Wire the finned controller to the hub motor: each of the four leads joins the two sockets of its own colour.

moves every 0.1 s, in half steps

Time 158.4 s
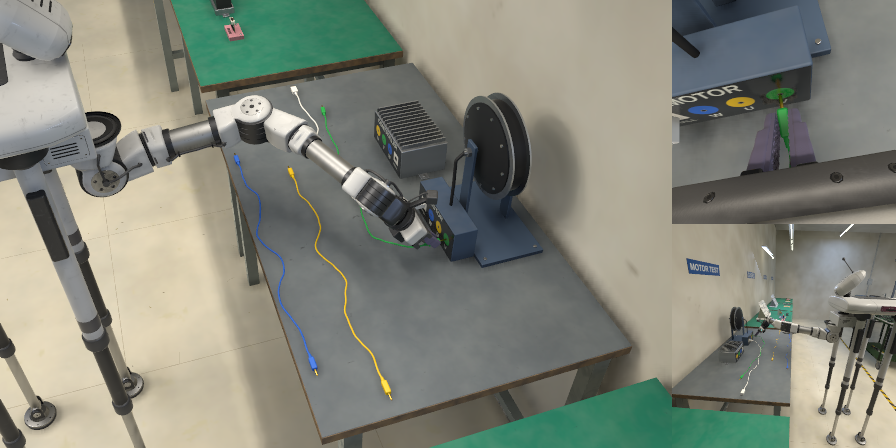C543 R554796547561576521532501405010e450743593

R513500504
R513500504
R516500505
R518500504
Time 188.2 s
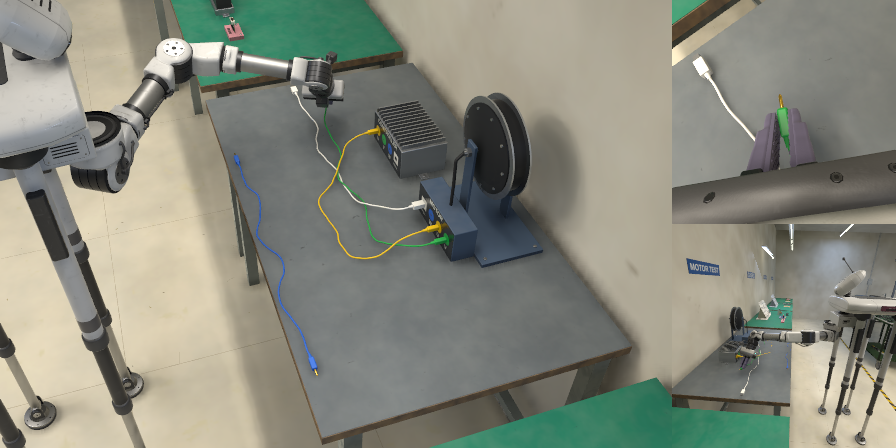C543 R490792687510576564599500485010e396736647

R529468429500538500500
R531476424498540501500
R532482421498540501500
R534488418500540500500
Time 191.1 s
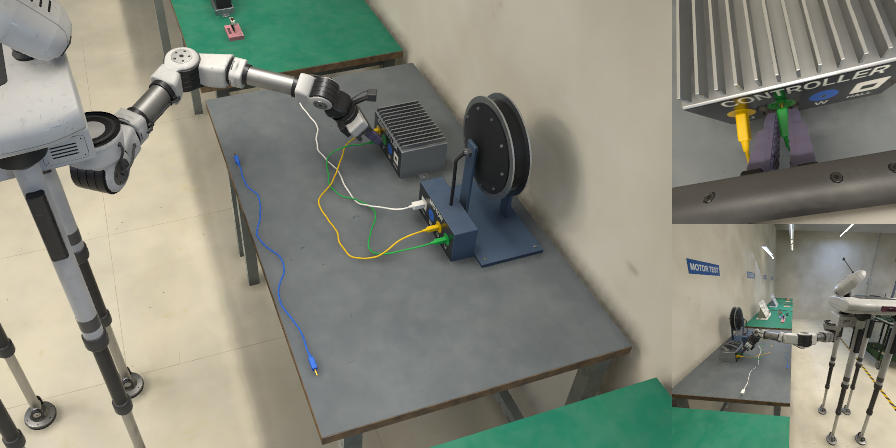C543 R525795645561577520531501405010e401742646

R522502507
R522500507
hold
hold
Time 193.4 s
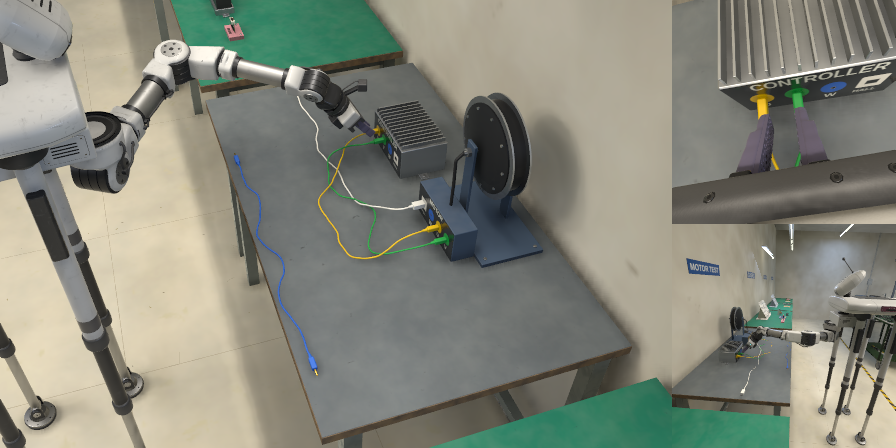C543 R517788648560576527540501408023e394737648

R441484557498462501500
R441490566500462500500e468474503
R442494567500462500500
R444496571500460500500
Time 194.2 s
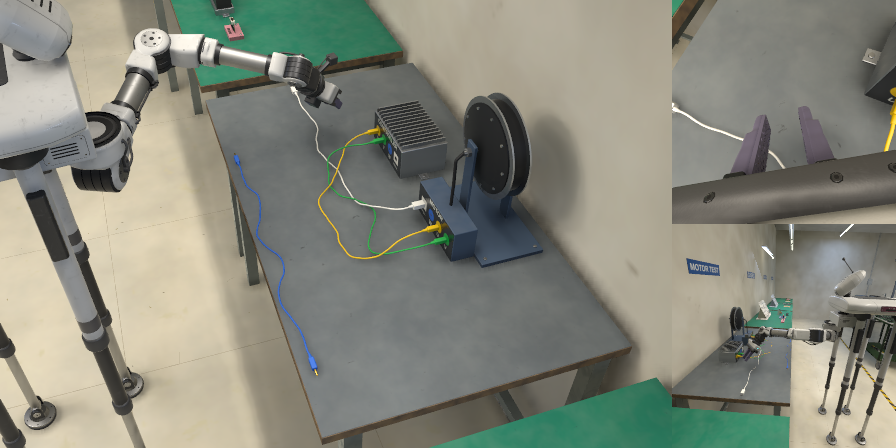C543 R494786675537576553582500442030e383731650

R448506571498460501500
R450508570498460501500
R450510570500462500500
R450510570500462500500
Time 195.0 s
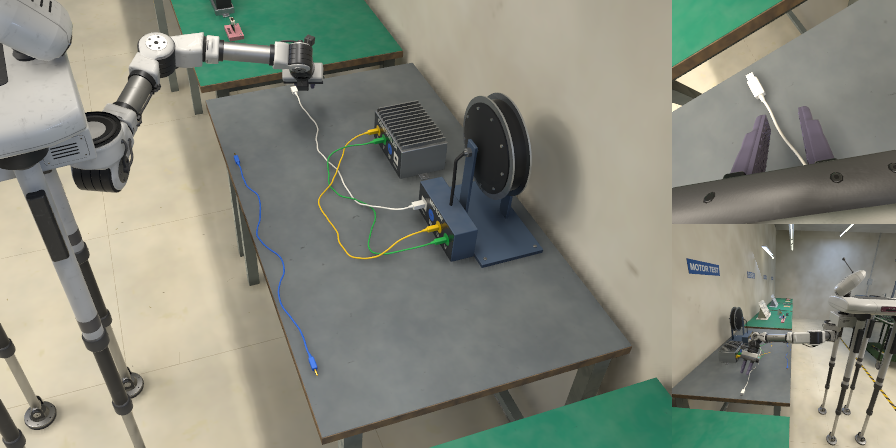C543 R472790705499577564600501501030e385734650

R474512533502462499500
R481510525502466499500
R489510514500474500500
R495508507500484500500
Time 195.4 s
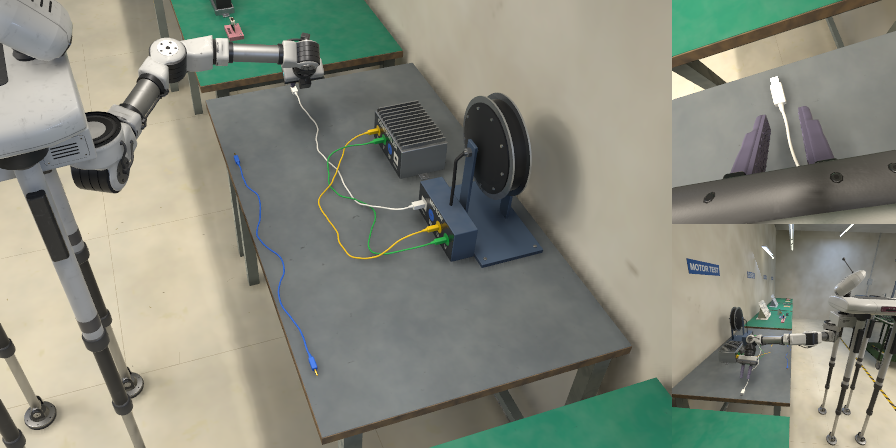C543 R468793711483577562597500526030e392737649

hold
hold
R500498500500500500500
hold
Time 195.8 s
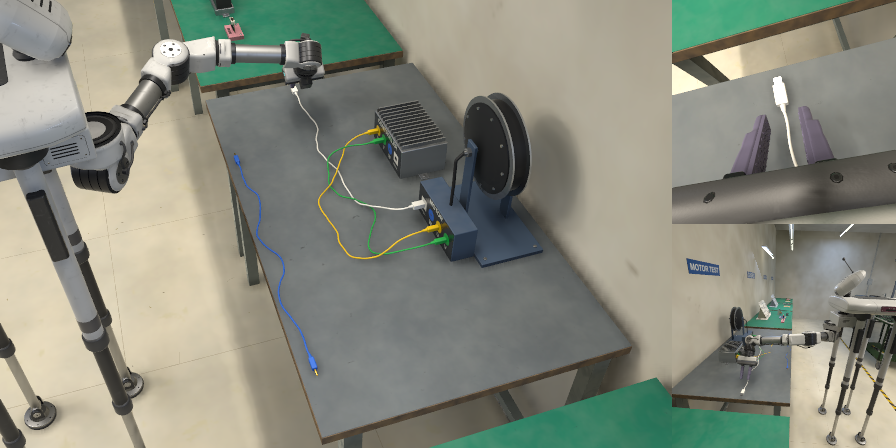C543 R468793711481577561596500529030e393738649

R498504505
R493510517
R487520531
R481530541500498500500
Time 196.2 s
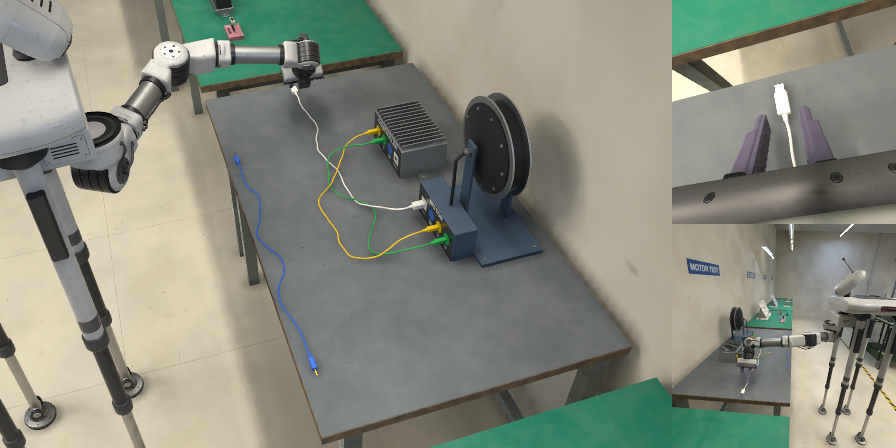C543 R466796716481577561596500529030e393739649

R482538540
R489540530
R494532519
R496524511
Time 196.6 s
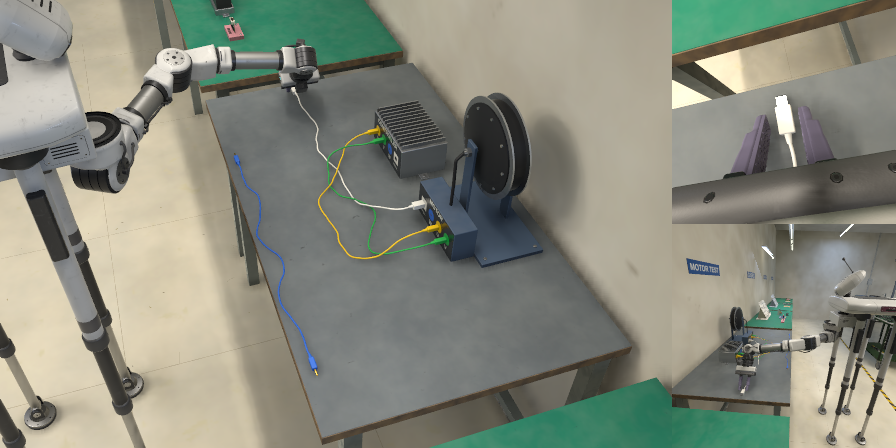C543 R463804722481577561595500530030e393744650

R498514505
hold
hold
R500500500500500500469
hold
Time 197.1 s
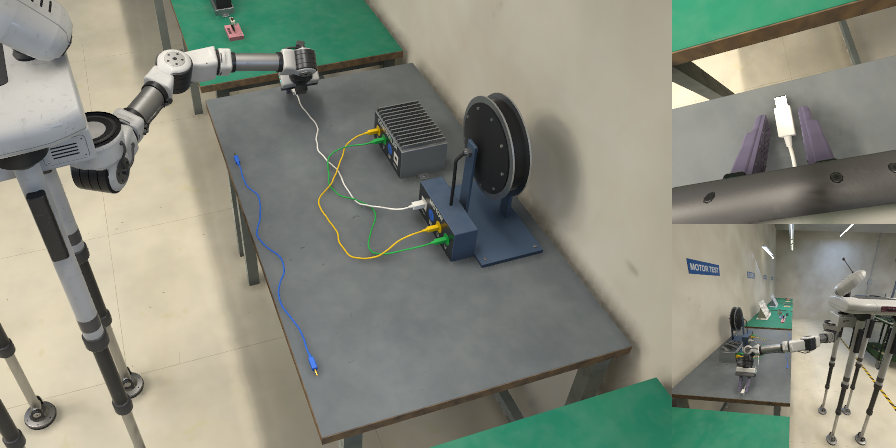C543 R463805722481577561595500530030e393745650

hold
hold
hold
hold
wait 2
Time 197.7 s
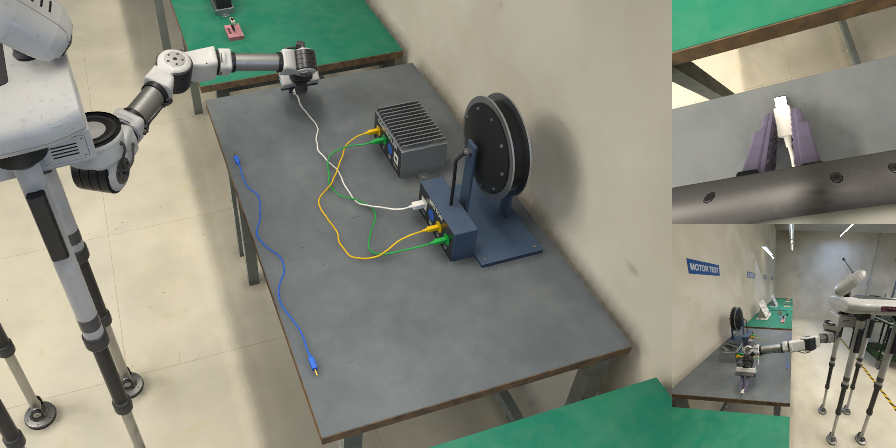C543 R463805722481577561595500530015e393745650

R502486499500502500500
R504472494500506500500
R513456478500516500500
R524450459500526500500
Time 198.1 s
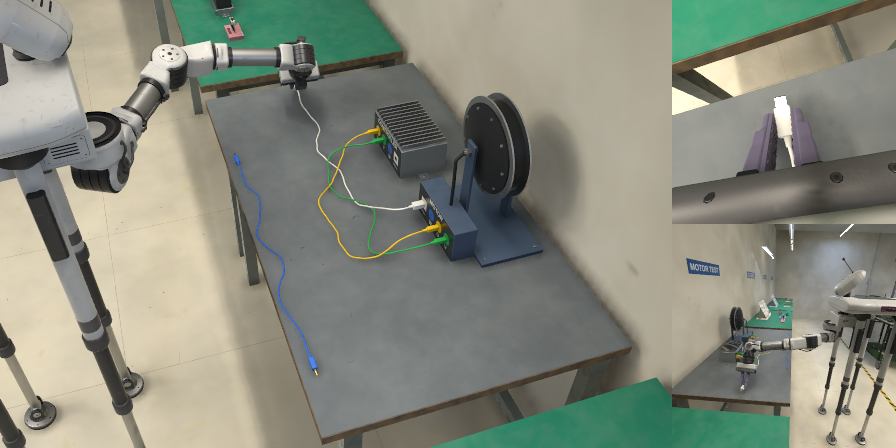C543 R465798719486577563598500521015e391742650

R535454435500532500500
R543462417500534500500
R550470408500536500500
R550480405498536501500
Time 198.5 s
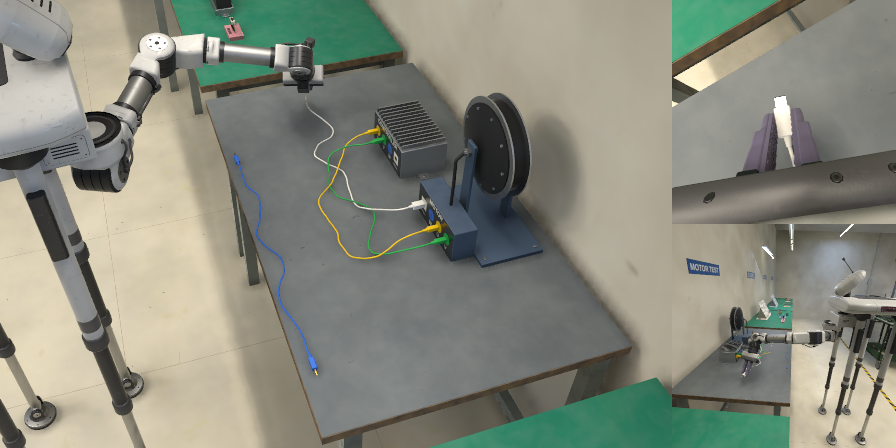C543 R473791703501576565600500499015e385734650

R551484402498536501500
R553488401500536500500
R553490401500536500500
R553492401498536501500e512486494
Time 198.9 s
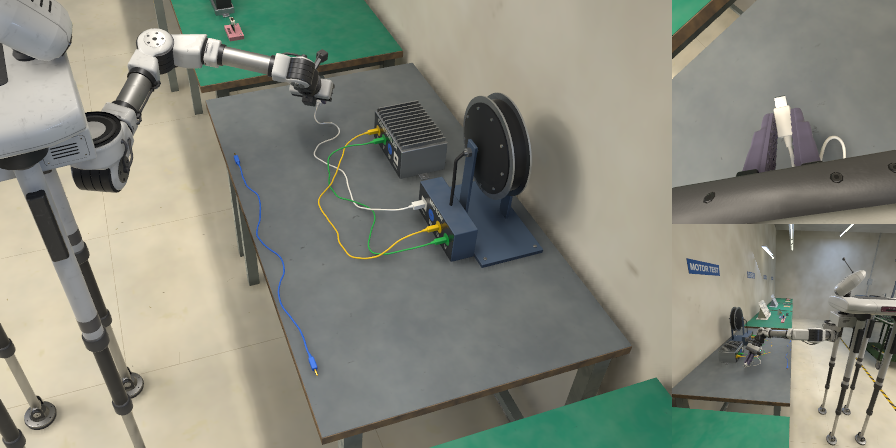C543 R486788679520576561595501468015e385730649

R553494401498536501500e516486492
R553494401499536498500
R555498400499536498500
R556500402500536500500
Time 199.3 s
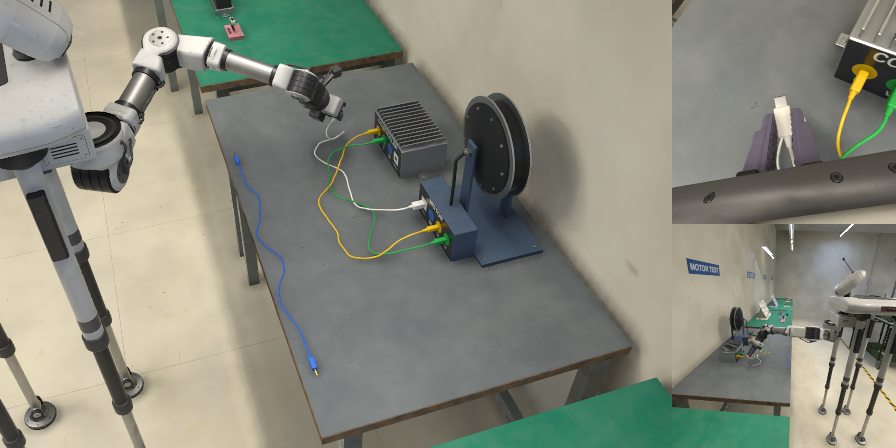C543 R496787660534576555585500447015e389729648

R556502402500536500500
R558502401500536500500
R559504403500536500500
R560508407500536500500
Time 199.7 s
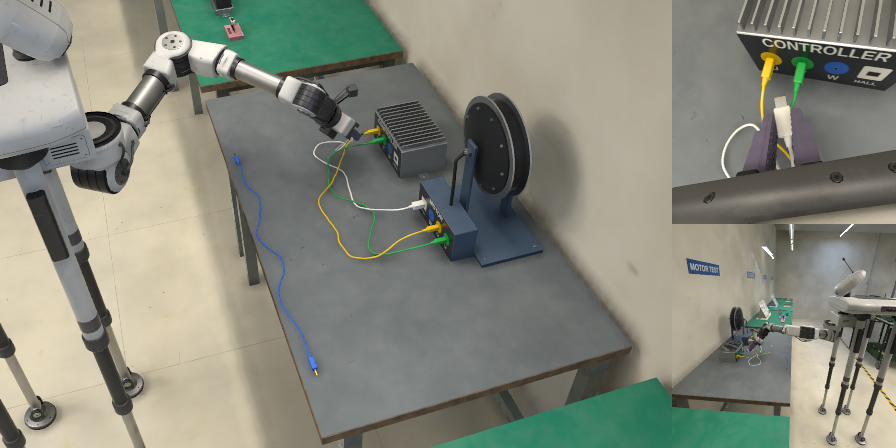C543 R510787637549576542565501424015e398730645

R560514416498536501500
R560518429498536501500
R553524451499536498500e529522492
R545530468499534498500e517524498
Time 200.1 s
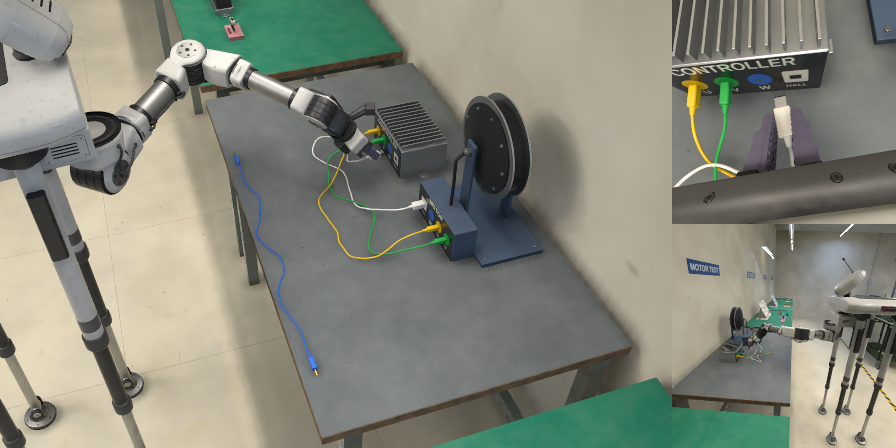C543 R523792623558577527542500409015e407734642

R531526486499528498500
R519520497500518500500
R507510501500510500500
hold
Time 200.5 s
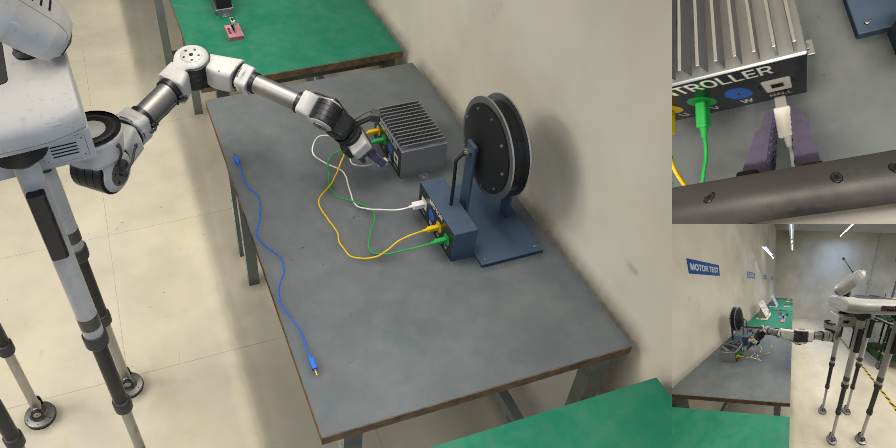C543 R526795622561577520531500405015e408738643

hold
hold
R509500504502500499500
R517500507
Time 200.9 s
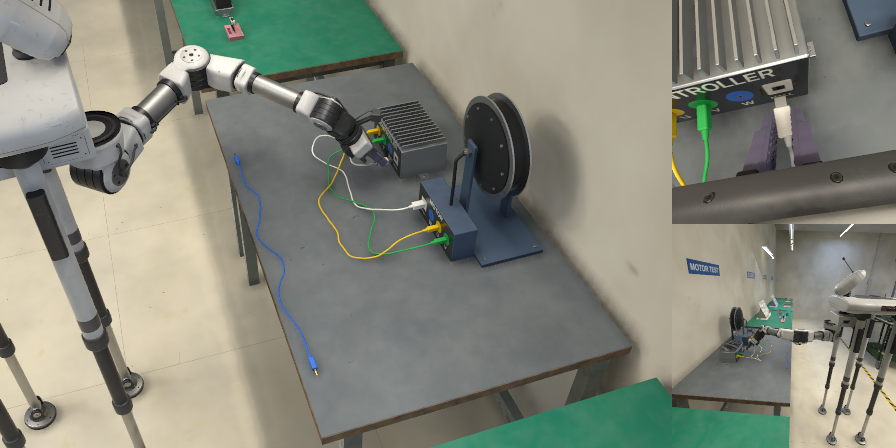C543 R528795622561576520531501405015e408738642

R518500504
R515500503
R512500505
R512500505
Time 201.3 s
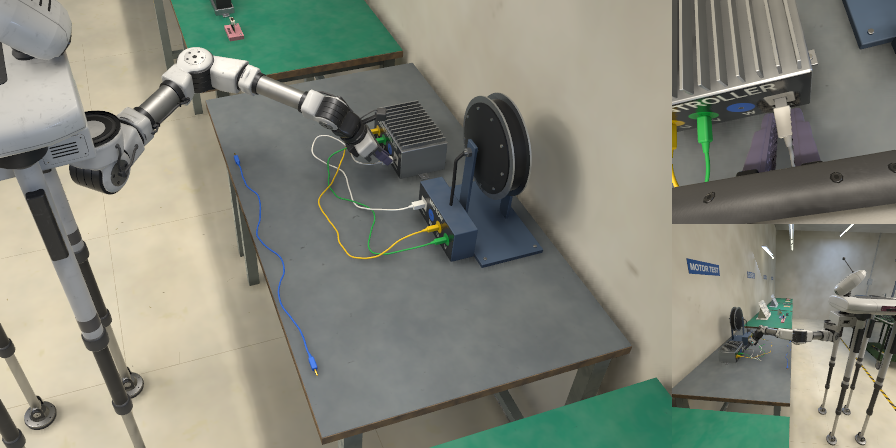C543 R530795623561576520531501405015e410739641

R513500504
R516500505501500497500
R518500504
R522500507
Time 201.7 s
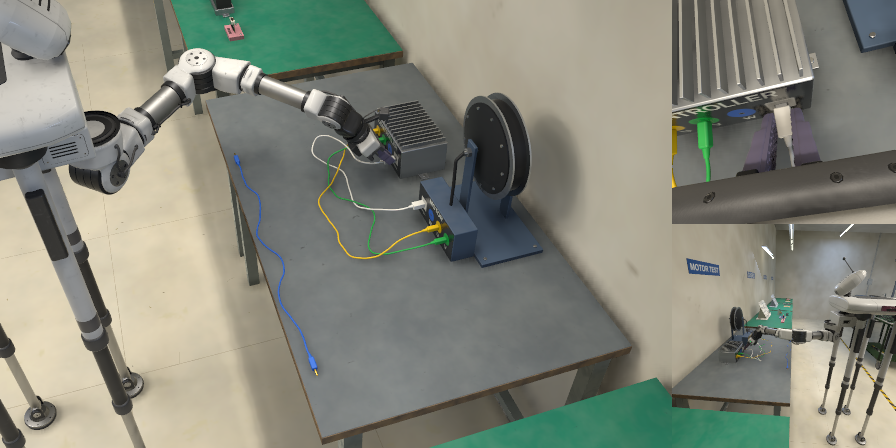C543 R532795624561577520531501405015e412740641

R524500508
R522500507
R522500507
hold
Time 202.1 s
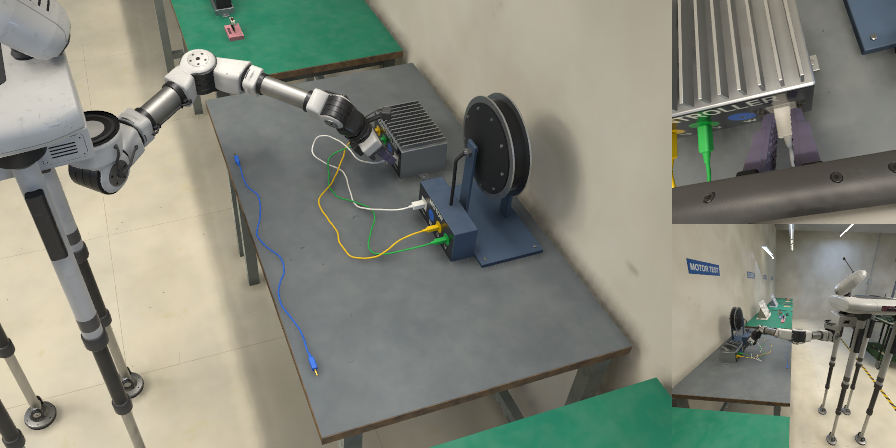C543 R533795624560577520531501405015e413740640

R511500504
R503502501
R500500500
R499500498
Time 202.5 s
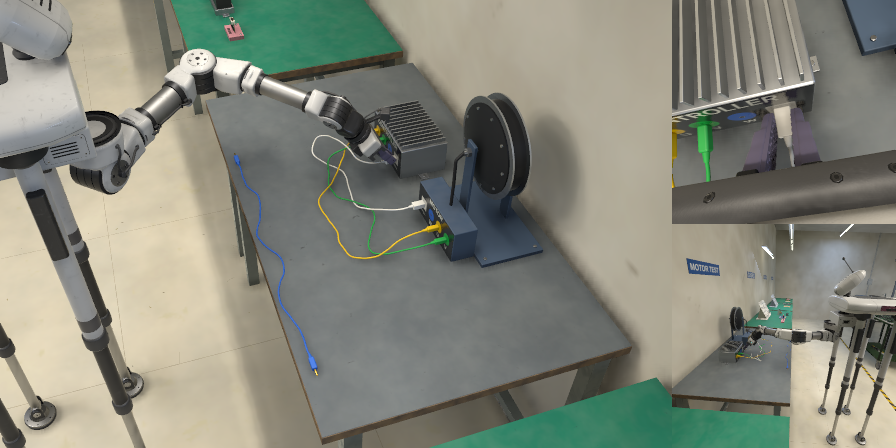C543 R533795624562576521531501405015e412740641

hold
hold
R499500498500500500513
hold
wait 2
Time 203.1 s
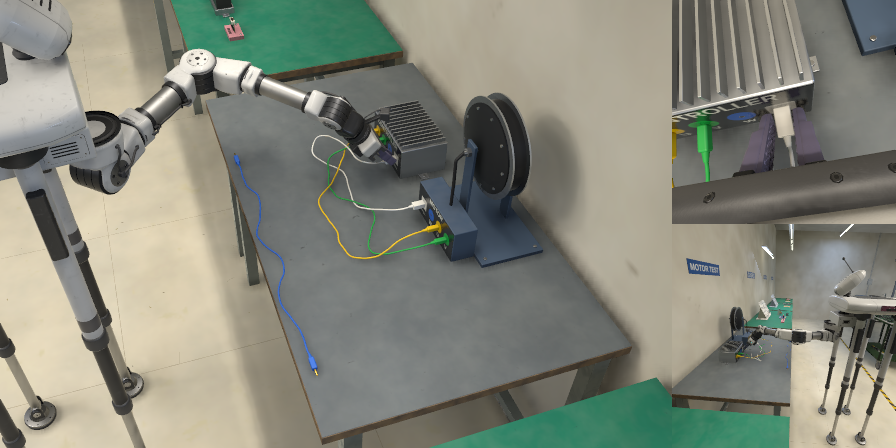C543 R532795624562576521531501405027e412740641

hold
hold
R496494500
R488482495
R478472480
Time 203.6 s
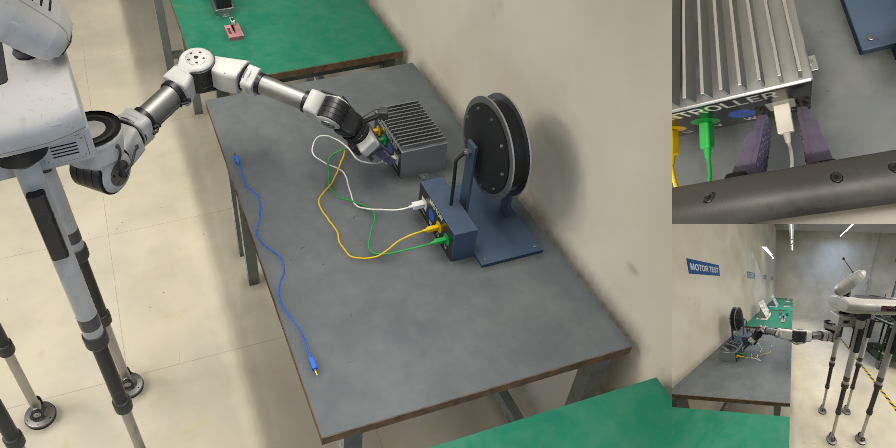C543 R531794623562576521531501405028e411739641

R468468458500504500500
R460470435500510500500
R457476414500518500500
R457484398498526501497e487478500
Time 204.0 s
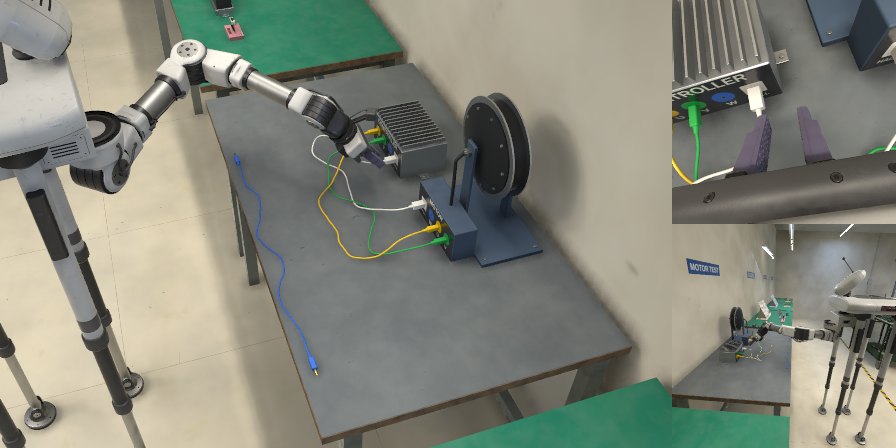C543 R523787610564576516524501403028e407734642

R460488395499532503500
R461494392499534503500
R465496390500534500500
R465498390500534500500
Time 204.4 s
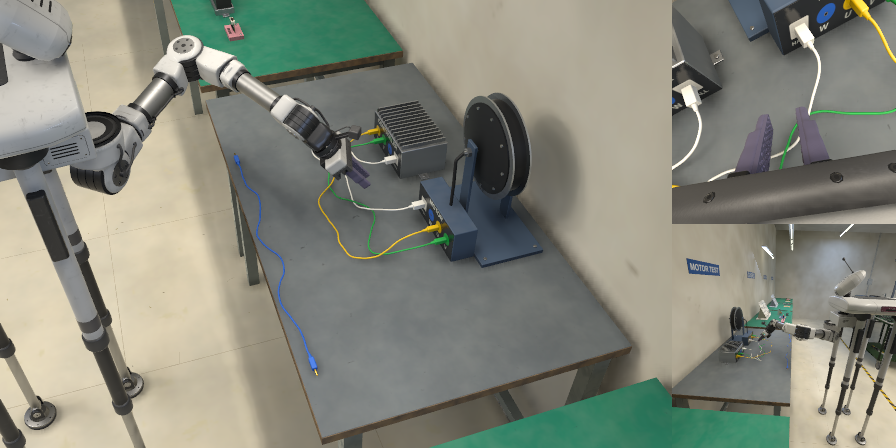C543 R515785587565576501500501400025e406731642

R465500390498534501500
R466500389498534501500
R465500387498534501500
R466502389500534500500e532496479
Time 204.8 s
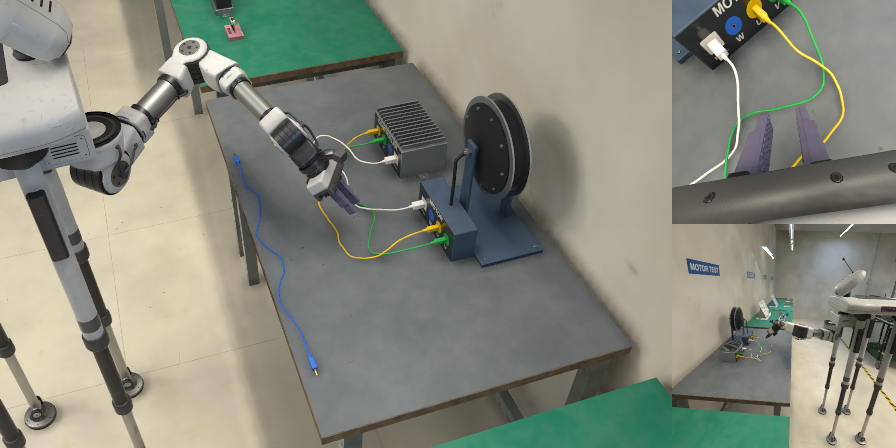C543 R507785563563576484475500403025e411732639

R466504389500534500500
R466504389500534500500
R465504390498534501500
R467504391498534501500
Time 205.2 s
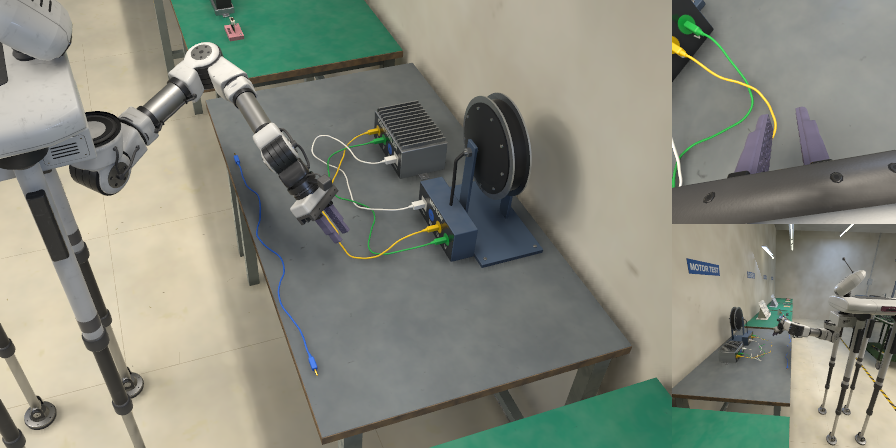C543 R501786541558576471454501411025e419732633

R467506391500534500500
R466508389500534500500
R466508389500534500500
R467508391500534500500
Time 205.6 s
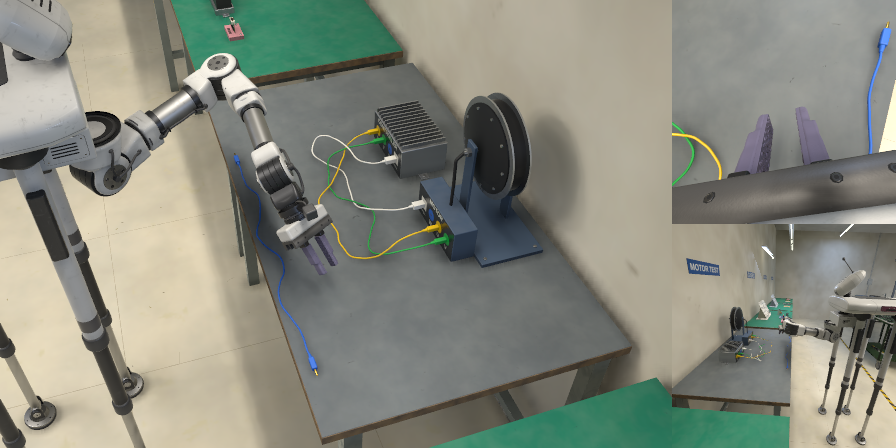C543 R492788514547576455430501428025e431734623

R467510391498534501500e549504442
R469512395498534501500e547506438
R471512403500532500500e545518439
R475512414500532500500
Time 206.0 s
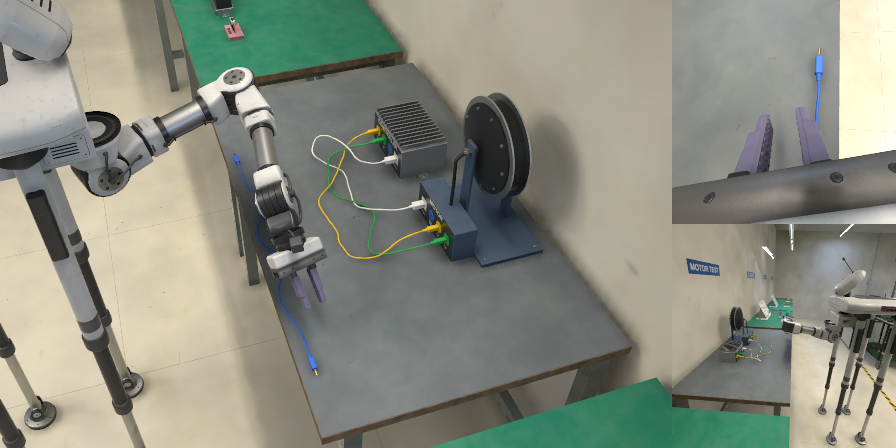C543 R486790492534576445415500448025e441736610

R478512430500532500500
R485510449500528500500
R490510467500520500500
R495508480500512500500
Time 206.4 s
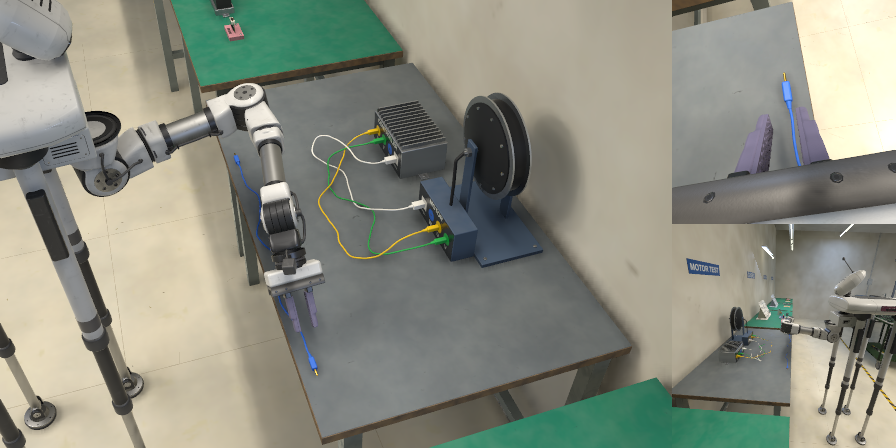C543 R482793480522577440406500466025e446741602

hold
R500502500500502500500
R501500502
hold
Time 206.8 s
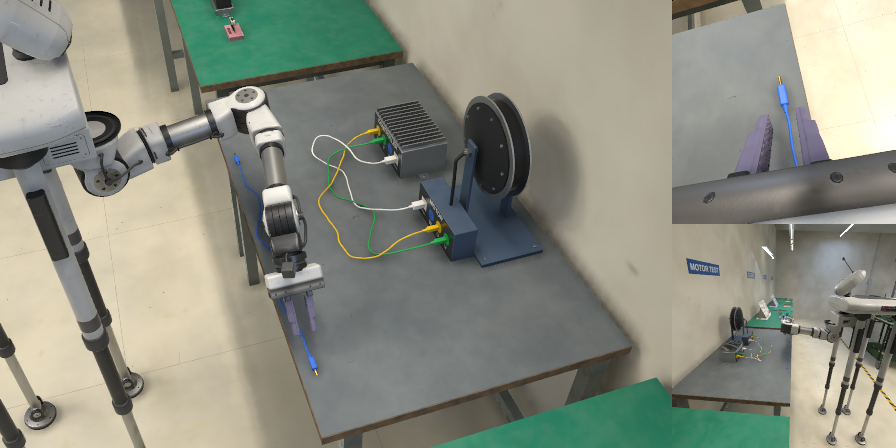C543 R482793479520577439405500469025e447742601

hold
R505506488
R510514475
R512528462
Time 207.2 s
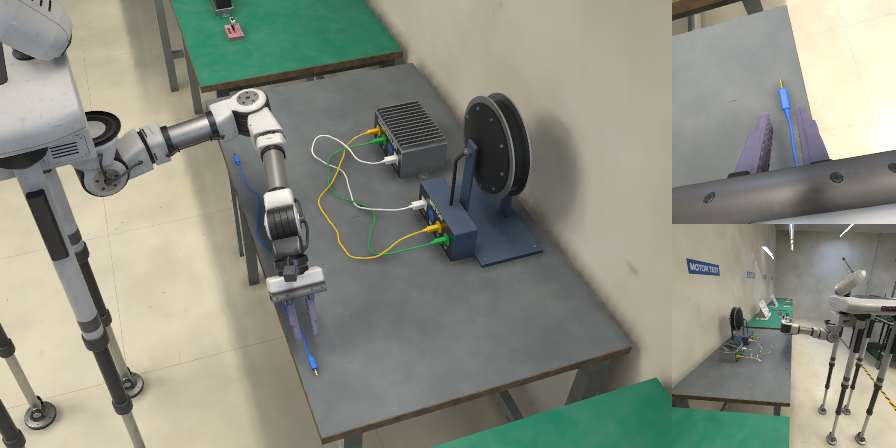C543 R483795476520577439405500469025e448743599

R514536457
R511540465
R509538478
R506526486
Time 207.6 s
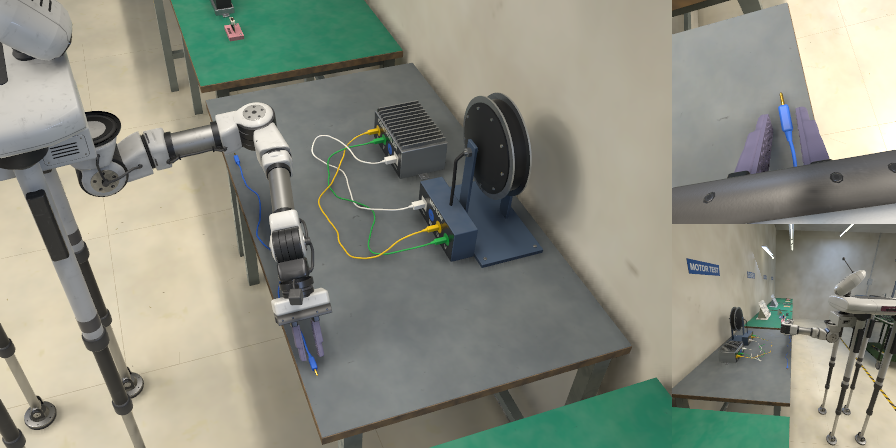C543 R485803469520577439405500469025e451747591

R503518492
R501510497
hold
hold
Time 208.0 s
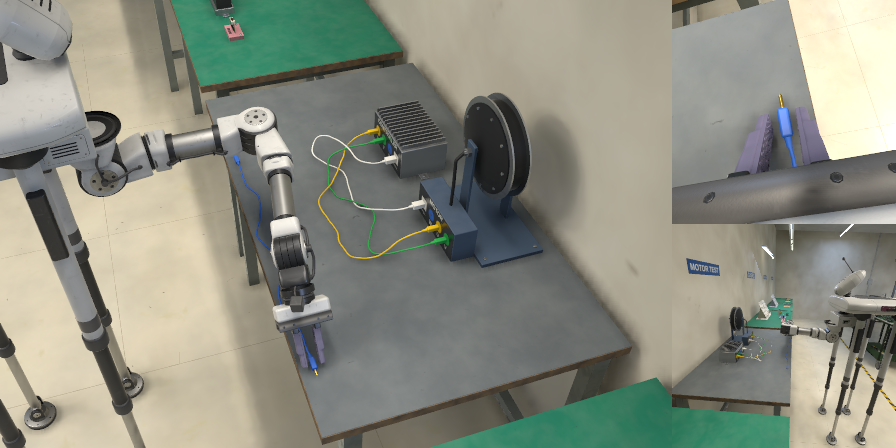C543 R486805468520577439405500469025e452749590

R500500500500498500474
hold
hold
hold
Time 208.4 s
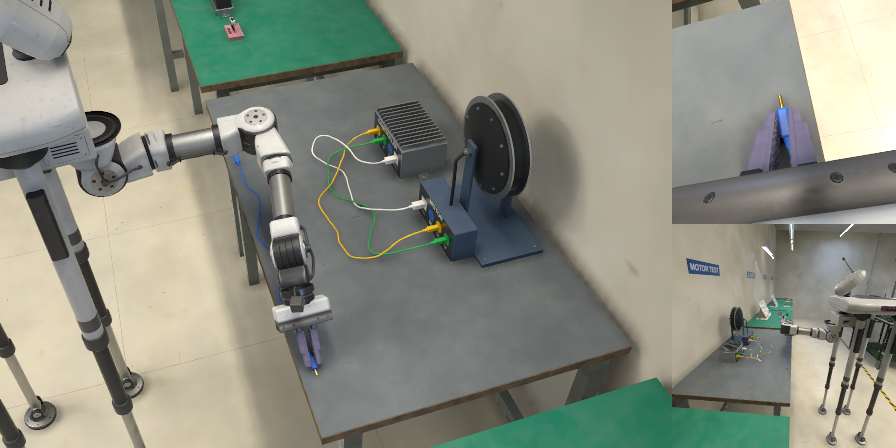C543 R486805468521577439405500468011e452749590

hold
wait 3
R501484502500498500500
R505468509500494500500
R515454526500482500500
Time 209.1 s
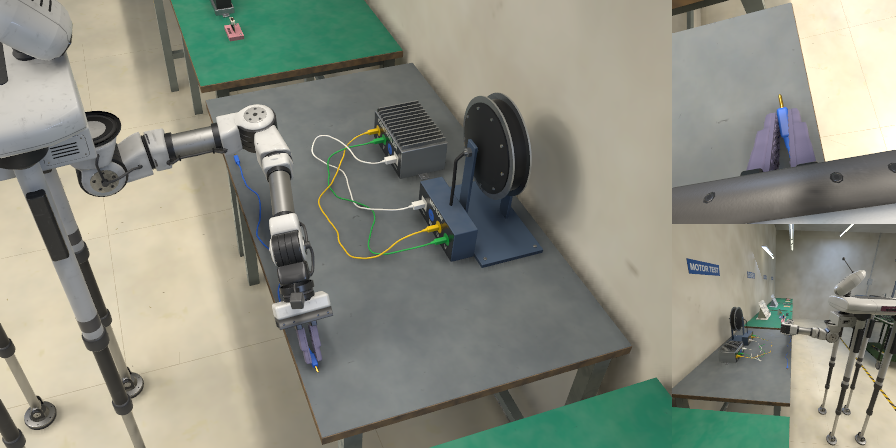C543 R486802468522577440406500466010e451746590

R528448546500470500500
R542452573500464500500
R549460592500462500500
R553472601500460500500
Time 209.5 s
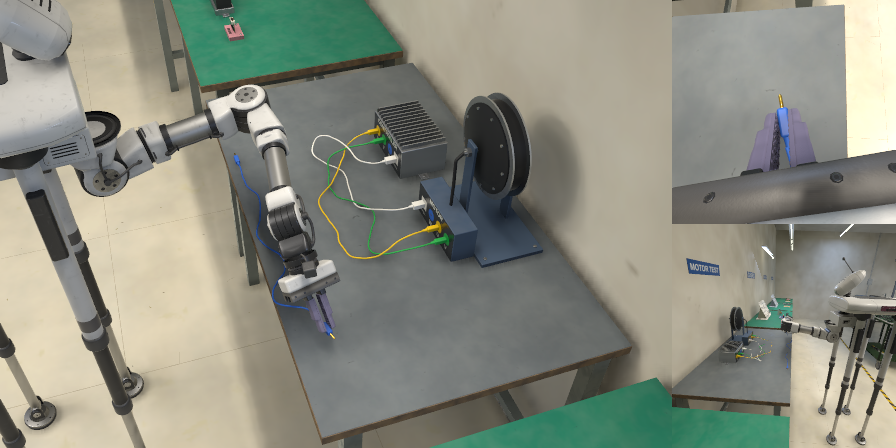C543 R493793480535577446415500447010e447738600

R553478601500460500500
R554484603500462500500
R555488604500462500500e468476543
R558492605500460500500e472480537
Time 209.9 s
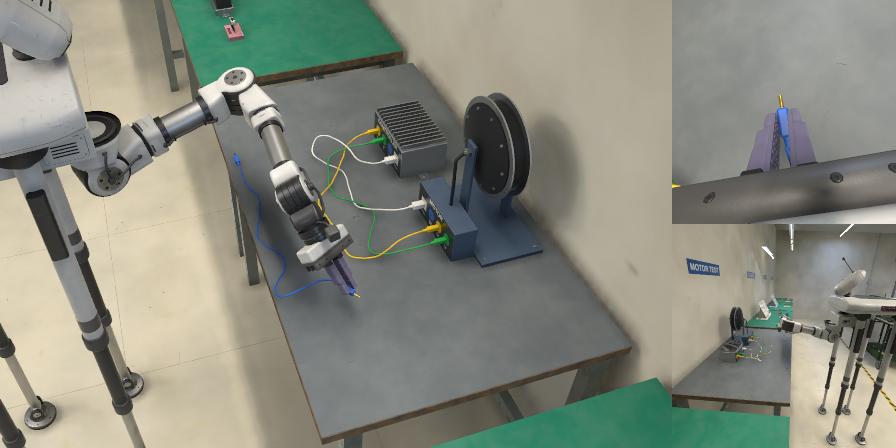C543 R506788505550576459437500422010e440734611

R558494605500460500500
R555496604500460500500
R555496604502460499500
R557498603502460499500
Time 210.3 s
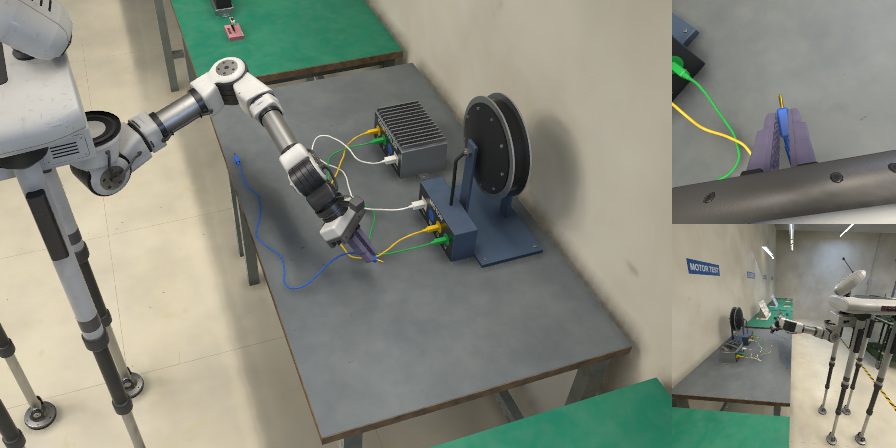C543 R518787528560576476463500407010e435732617

R558502605500460500500
R559506603500460500500
R560510600500460500500e500500500
R559514591500462500500
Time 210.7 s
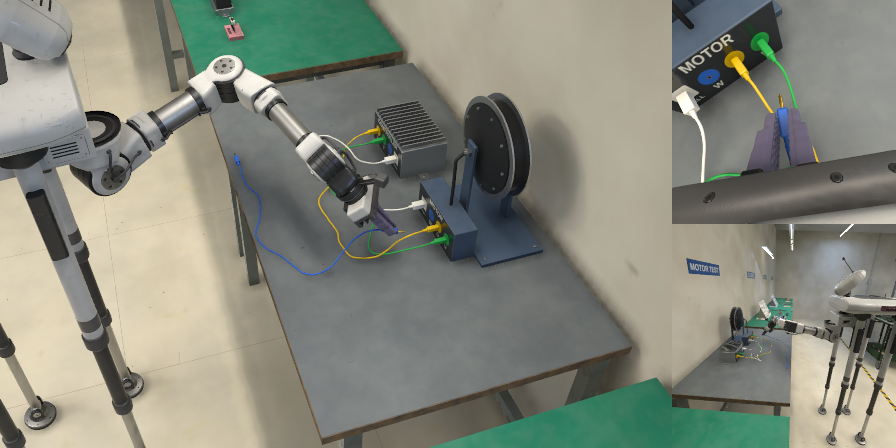C543 R531788551564577495493499400010e433732620

R558518583502462499500
R550524564502460499500
R539528545500462500500
R526524525500470500500
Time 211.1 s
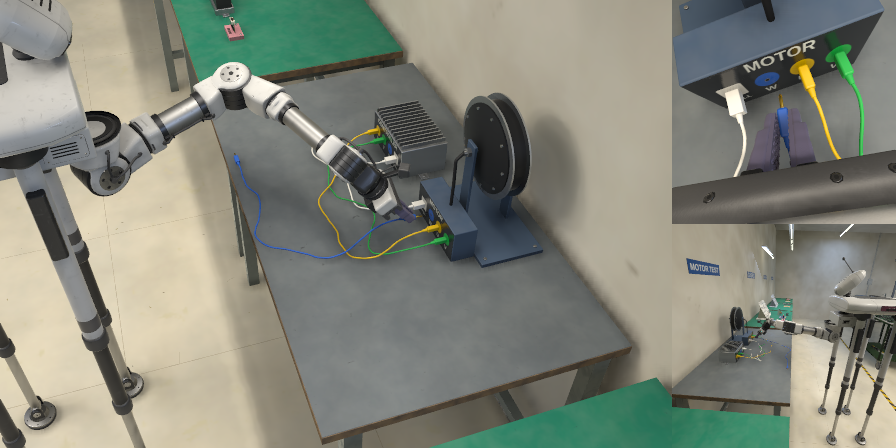C543 R542793565563577514522500402010e437735615

R515520512502478499500
R508510503502488499500
hold
R500500500
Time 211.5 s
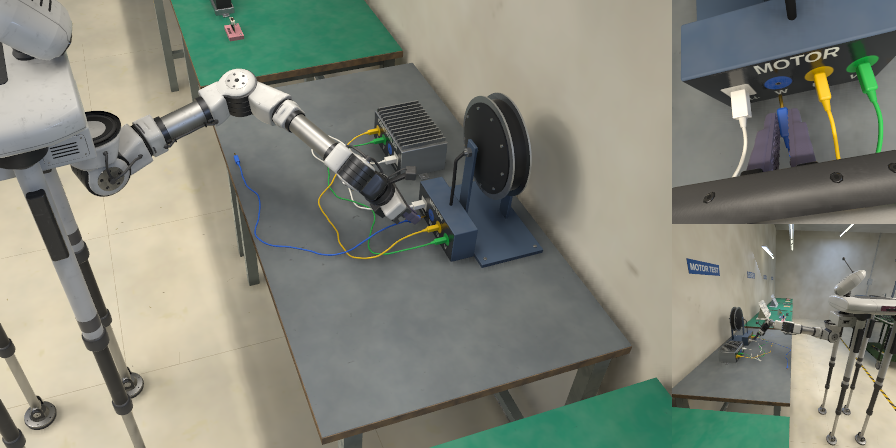C543 R544796567561576521532500405010e440737612

hold
hold
R510500502
R518500504502500499500
R518500504
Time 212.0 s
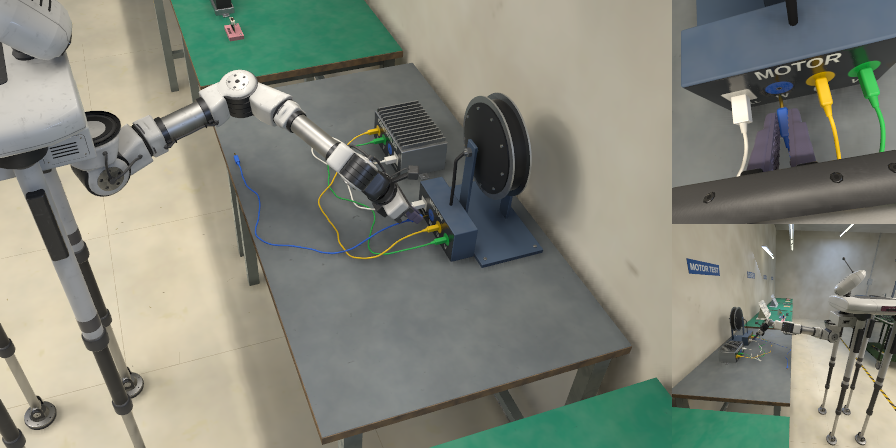C543 R546796567561576521532501405010e441737611

R513500504
R512500505499498498500
R513500504
R513500504500500500500
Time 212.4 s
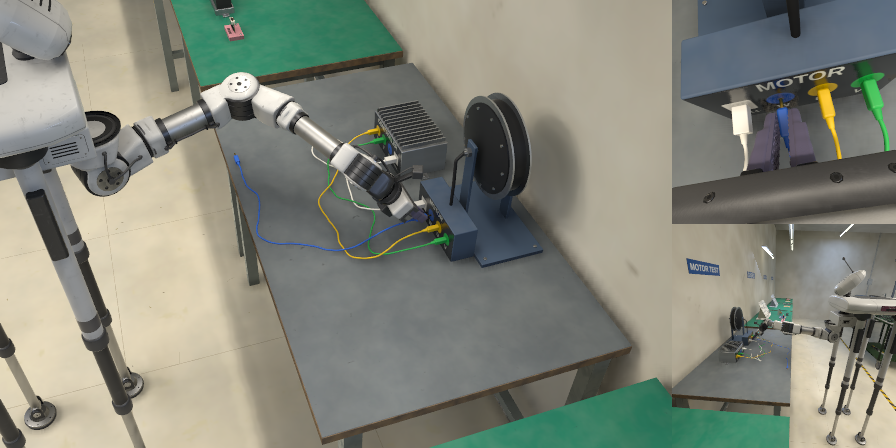C543 R549796568562576521532500405010e442738610

R516500505
R519500506
R519500506
R522500509
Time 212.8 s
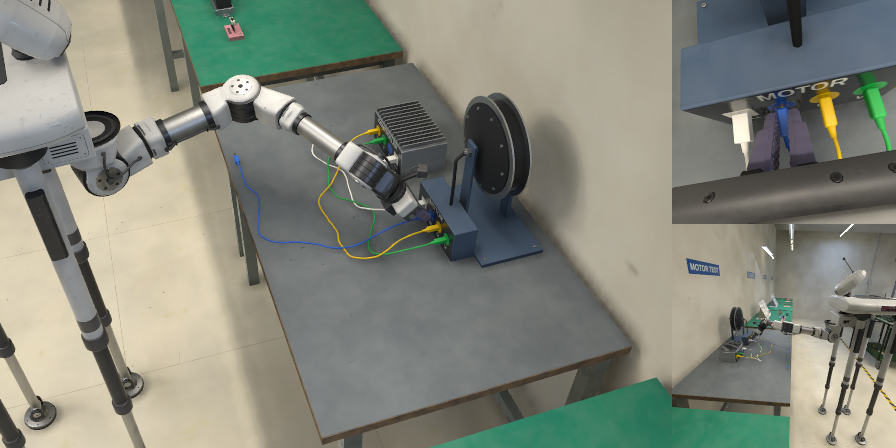C543 R551796569560577521532501405010e443739608

R524500508
hold
hold
R512500505
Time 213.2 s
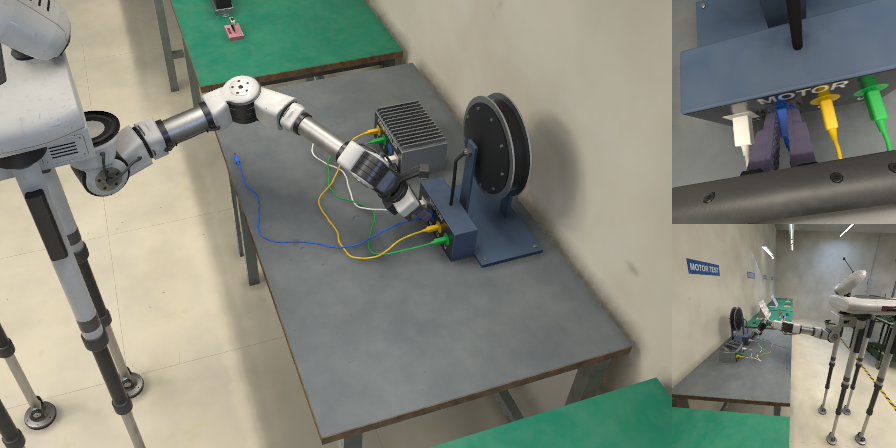C543 R551796569560577521532501405010e443739608

R504502503
R500500500
R499500498
hold
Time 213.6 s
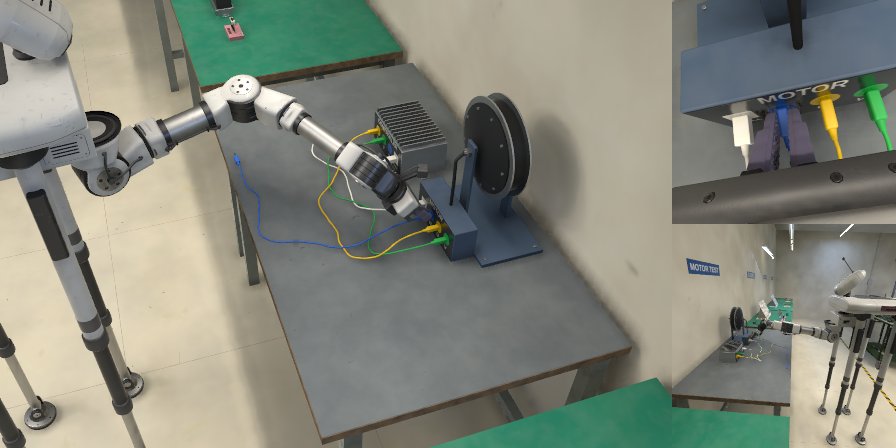C543 R551796569561576521532501405010e443739609

hold
hold
hold
R498500496
hold
hold
R500500500
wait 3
R500500500500500500513
hold
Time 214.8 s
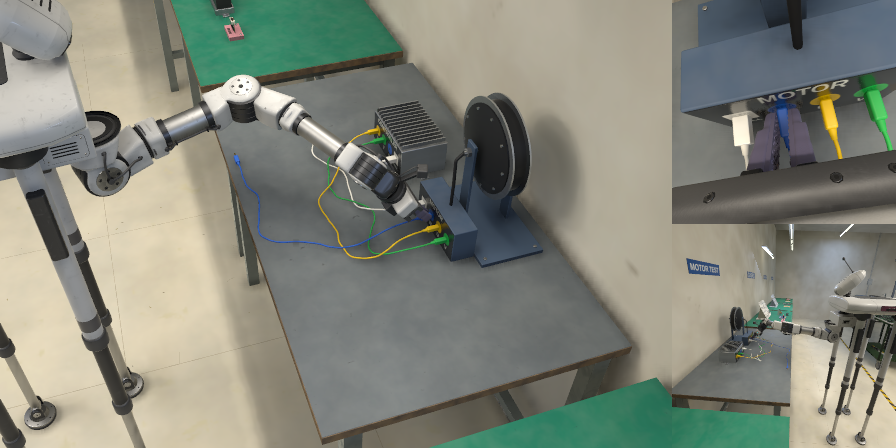C543 R551796569562576521532501405010e443739608

hold
hold
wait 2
R496496497
R488484495
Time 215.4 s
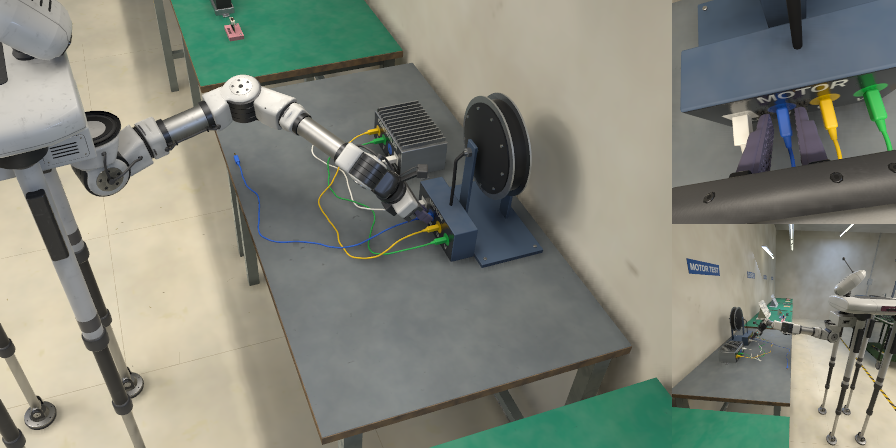C543 R551795569562576521532501405023e442739609

R471474497
R449466506500496500500
R429466516500490500500
R411472532498478501500
